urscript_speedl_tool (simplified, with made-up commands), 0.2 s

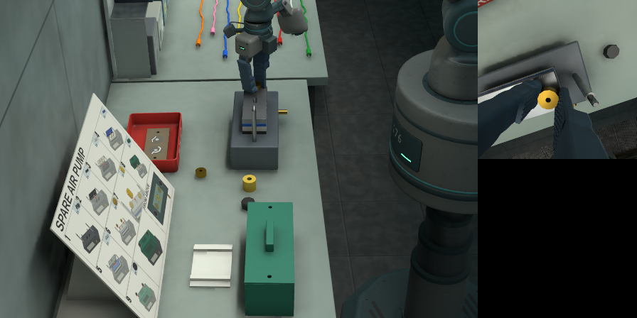R 22 1014 1645, 0 100 1, 62 -1 78, 23. Camera 1146, -1 60 80, 100 2 0

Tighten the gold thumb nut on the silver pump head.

speedl(in_tool([-0.007, 0.000, 0.000, 0.01, -0.03, 0.73]), a=5)
rq_move(255)
